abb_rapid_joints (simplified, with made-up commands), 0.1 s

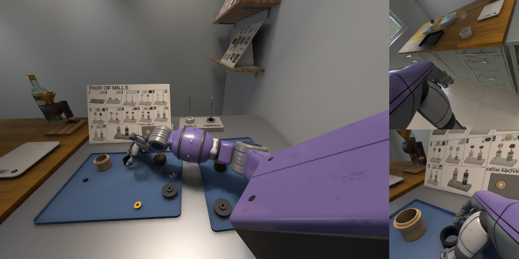R joints 64 51 -40 94 40 -48 80, 642 -253 929, 35 54 -77, 85 -53 1, 34, tips 15 13 125, 16 80 125, 6 44 74, -10 40 66. L joints 13 66 65 113 81 -108 1, 328 498 1136, 0 0 -100, -100 0 0, 96, tips 15 12 123, 21 -106 124, 4 -106 125, -13 -107 122. Torso joints 436. Base. Head -52 31. Camera 141 -71 1342, 53 -67 -51, -78 -62 0
T_ROB_R: MoveAbsJ [64.2,50.8,-40.4,93.8,39.6,-47.6,80.3], v10, fine, tool0;
T_ROB_R: g_MoveTo 33.6;
T_ROB_R: Set_thumb [15.2,13.1,124.6];
T_ROB_R: Set_index [15.6,79.5,125.0];
T_ROB_R: Set_middle [6.1,43.7,74.3];
T_ROB_R: Set_ring [-9.9,40.0,65.7];
T_ROB_L: MoveAbsJ [12.7,66.3,65.5,112.7,80.8,-107.7,1.0], v10, fine, tool0;
T_ROB_L: g_MoveTo 96.0;
T_ROB_L: Set_thumb [15.0,12.0,123.1];
T_ROB_L: Set_index [21.1,-105.6,124.2];
T_ROB_L: Set_middle [4.0,-106.2,125.3];
T_ROB_L: Set_ring [-12.6,-106.9,121.5];
Set_torso [435.6];
Set_base [0.0,0.0,0.0];
Set_head [-51.5,30.9];

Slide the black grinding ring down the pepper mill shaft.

T_ROB_R: MoveAbsJ [64.2,50.9,-40.3,93.8,39.6,-47.6,80.4], v20, fine, tool0;
T_ROB_R: g_MoveTo 28.8;
T_ROB_R: Set_thumb [15.2,19.1,124.5];
T_ROB_R: Set_index [15.6,74.5,126.0];
T_ROB_R: Set_middle [6.1,43.8,73.7];
T_ROB_R: Set_ring [-9.9,39.9,65.0];
